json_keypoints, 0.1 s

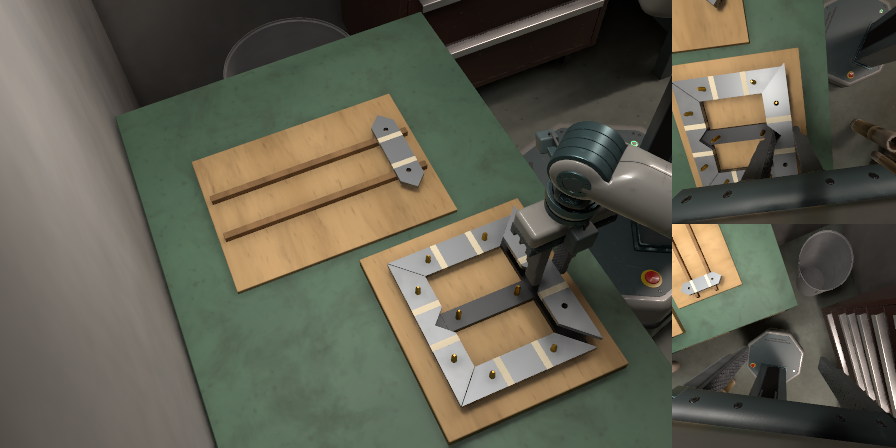R 360 -35 293, 0 0 -100, 0 -100 0, 128. L 271 537 70, 0 0 -100, -87 -49 0, 32. Base. Camera 448 1058 998, 12 -52 -84, -99 -12 -7
{"right": {"points": [360.8, -34.3, 413.3, 360.5, 39.4, 293.1, 360.5, -108.6, 293.4]}, "left": {"points": [271.1, 536.9, 189.9, 248.4, 523.7, 69.9, 294.0, 549.6, 69.9]}, "base": [0.0, 0.0, 0.000]}

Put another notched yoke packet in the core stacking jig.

{"right": {"points": [360.5, -34.6, 413.3, 360.3, 39.2, 293.2, 360.3, -108.8, 293.4]}, "left": {"points": [271.0, 537.2, 175.9, 252.7, 526.5, 55.9, 289.8, 547.5, 56.0]}}
